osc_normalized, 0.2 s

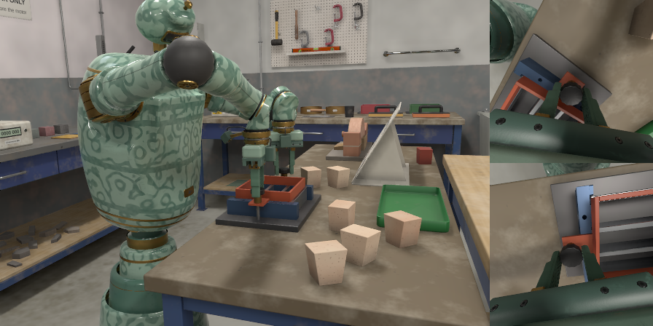R 399 -90 94, -1 1 -100, -9 100 1, 34. L 401 160 92, 0 0 -100, 91 40 0, 34. Base. Camera 728 -1070 368, -34 92 -19, 94 34 -3

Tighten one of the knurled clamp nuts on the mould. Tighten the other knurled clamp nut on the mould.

[0.000, -0.002, 0.000, -0.005, -0.010, -0.013, 0.13, 0.000, 0.001, 0.000, -0.014, -0.006, -0.006, 0.13, 0.000, 0.000, 0.000]
